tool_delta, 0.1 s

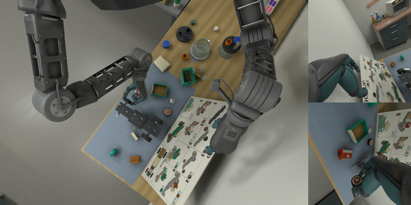R -109 947 173, -69 52 -50, 72 51 -48, 18, tips 18 23 124, 16 68 125, 7 45 63, -10 43 56. L 174 634 6, 0 100 0, 32 0 95, 35, tips 15 -12 124, 15 -81 125, 7 -44 74, -10 -40 66. Base. Camera 1040, 1 99 17, 100 -1 0

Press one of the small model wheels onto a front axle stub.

R498500503500500500485t503542482i506460481m500500500r499500500 L500498499500500500501t500500500i500500500m500500499r500500500
